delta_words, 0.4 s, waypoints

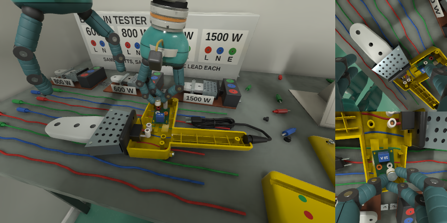R -21 175 267, -14 99 7, -98 -15 12, 0, tips 0 -12 145, 12 14 147, -12 -2 142. L -147 96 225, 0 100 -1, 77 0 63, 110, tips 0 64 146, 12 -63 147, -12 -63 147. Base. Head 14 40. Camera 246, 0 64 77, 100 0 0

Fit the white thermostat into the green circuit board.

R left 1 down 8 tipaway 0 close 1t500512495i500480491m500498499 L right 0 close 1t500500500i500499501m500500500 B500500500
